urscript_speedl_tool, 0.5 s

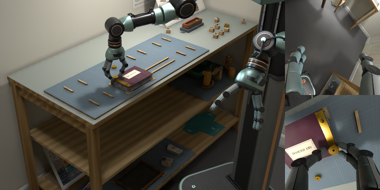R -110 947 1673, 0 100 0, -85 0 -52, 29, tips 0 -23 146, 12 22 147, -12 23 147. L 289 726 1044, -38 77 -51, -91 -40 7, 126, tips 0 75 145, 12 -74 147, -12 -74 147. Base. Camera 1008, 1 53 85, 100 -1 0

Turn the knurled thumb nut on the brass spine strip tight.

speedl(in_tool([-0.005, 0.003, 0.001, 0.00, -0.01, -2.06]), a=5) # right
rq_move(196) # right
set_thumb([0.000, 0.000, 0.000]) # right
set_index([0.000, 0.000, 0.000]) # right
set_middle([0.000, 0.000, 0.000]) # right
speedl(in_tool([0.000, 0.000, 0.000, 0.00, 0.00, 0.00]), a=5) # left
rq_move(0) # left
set_thumb([0.000, 0.000, 0.000]) # left
set_index([0.000, 0.000, 0.000]) # left
set_middle([0.000, 0.000, 0.000]) # left
set_base([0.000, 0.000, 0.000])
